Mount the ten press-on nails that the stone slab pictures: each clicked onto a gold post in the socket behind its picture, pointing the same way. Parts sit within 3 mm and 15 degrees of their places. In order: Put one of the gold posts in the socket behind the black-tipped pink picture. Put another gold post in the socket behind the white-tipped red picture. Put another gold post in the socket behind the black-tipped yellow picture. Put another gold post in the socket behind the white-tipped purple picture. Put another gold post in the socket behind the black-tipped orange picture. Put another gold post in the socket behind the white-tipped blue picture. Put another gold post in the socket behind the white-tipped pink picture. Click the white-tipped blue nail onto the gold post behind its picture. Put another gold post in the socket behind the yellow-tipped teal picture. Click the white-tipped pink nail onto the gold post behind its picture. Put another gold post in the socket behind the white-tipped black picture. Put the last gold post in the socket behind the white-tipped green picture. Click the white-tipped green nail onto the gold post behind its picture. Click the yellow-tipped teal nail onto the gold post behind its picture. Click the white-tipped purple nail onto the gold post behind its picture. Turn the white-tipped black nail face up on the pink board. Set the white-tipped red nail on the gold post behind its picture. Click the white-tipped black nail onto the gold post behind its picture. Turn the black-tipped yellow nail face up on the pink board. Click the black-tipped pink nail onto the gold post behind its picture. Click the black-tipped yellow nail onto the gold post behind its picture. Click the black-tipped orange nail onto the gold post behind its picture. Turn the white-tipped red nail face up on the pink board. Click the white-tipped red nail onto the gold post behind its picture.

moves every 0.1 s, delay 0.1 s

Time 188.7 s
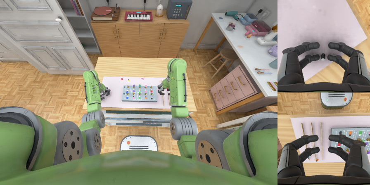C561 R548660335500600492400500502023t518480630i518520630m482519631r482481631e548618265 L423695346508599491429500429020t519518630i518482630m482482630r482518630e440633277

L500498499
L500496499t500497501i500502501m500502501r500498501
Lt500495500i500504500m500505500r500495500
Li500505500
Lt500496500i500505500m500505500r500494500
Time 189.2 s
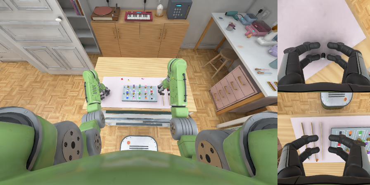C561 R548659335500600492400500502023t518480630i518520630m482519631r482481631e548618265 L423694346508599491429500429014t519514631i518485631m482485631r482515631e440633277

Lt500497500i500505500m500505500r500495500
Lt500497500
Lt500500499i500502499m500502499r500498499
Lt500500499i500502499m500503498r500496498
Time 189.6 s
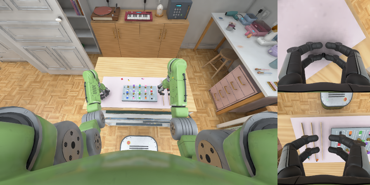C561 R548659335500600492400500502023t518480630i518520630m482519631r482481631e548618265 L423694346508599491429500429005t519511630i518490630m482489631r482511631e440633277

Li500502499
hold
hold
hold
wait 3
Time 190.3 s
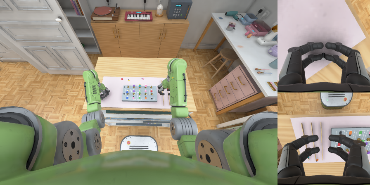C561 R548659335500600492400500502023t518480630i518520630m482519631r482481631e548618265 L423694346508599491429500429003t519511630i518492629m482488631r482511631e440633277

hold
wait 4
L500497499
L500493499
L501485499
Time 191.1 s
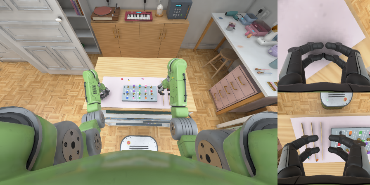C561 R548660335500600492400500502023t518480630i518520630m482519631r482481631e548618265 L423694346508599491429500429003t519511630i518492629m482488631r482511631e440633277

L501478499
L501474499
L500475499501501500500
L500483500502510501500
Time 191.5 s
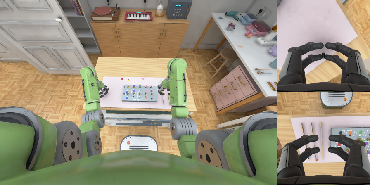C561 R548659335500600492400500502023t518480630i518520630m482519631r482481631e548618265 L423685346508599492429500429003t519511630i518492629m482488631r482511631e440631277

L499492501504521502500
L500496502506531504500
L500496502507538505500
L499495503507542507500
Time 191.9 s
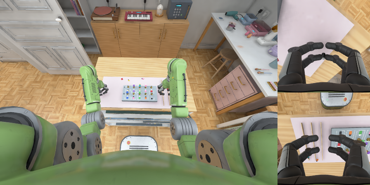C561 R548660334500600492400500502023t518480630i518520630m482519631r482481631e548618265 L423681347501600498407501463003t519511630i518492629m482488631r482511631e441631275

L499496503506543508500
L499496503505543509500
L499496502504543509500
L499495503503543510500
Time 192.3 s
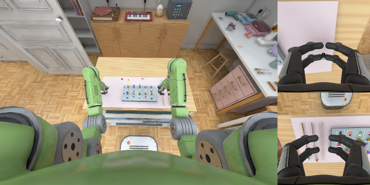C561 R548660335500600492400500502023t518480630i518520630m482519631r482481631e548618265 L422680349491599508403490522003t519511630i518492629m482488631r482511631e444632270

L499496502502543512500
L499496503501542513500
L499496502499541514500
L499495503498541515500
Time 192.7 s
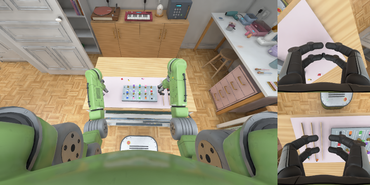C561 R548660335500600492400500502023t518480630i518520630m482519631r482481631e548618265 L421678351481597517436475572003t519511630i518492629m482488631r482511631e446632266

L499496503498541516500
L499497502497541517500
L499496502496540518500
L499496503494539519500
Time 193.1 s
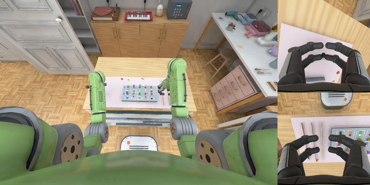C561 R548660335500600492400500502023t518480630i518520630m482519631r482481631e548618265 L420677353471592527492470595003t519511630i518492629m482488631r482511631e447633261

L499496503493539520500
L499496503492538520500
L499496502492536520500
L499497502493531519500
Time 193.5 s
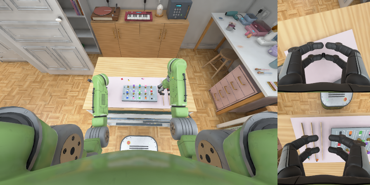C561 R548660335500600492400500502023t518480630i518520630m482519631r482481631e548618265 L419675355463586535549487586003t519511630i518492629m482488631r482511631e448633257

L499498501495524517500
L500502499502513516500
L502507498510504516500
L503512496518500521500
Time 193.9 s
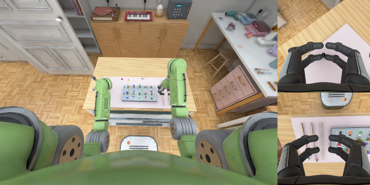C561 R548660335500600492400500502023t518480630i518520630m482519631r482481631e548618265 L419675355454578543568501573003t519511630i518492629m482488631r482511631e449634253

L503513496524500525500
L503515495526500527500
L503515496526500526500
L504513498522501523500
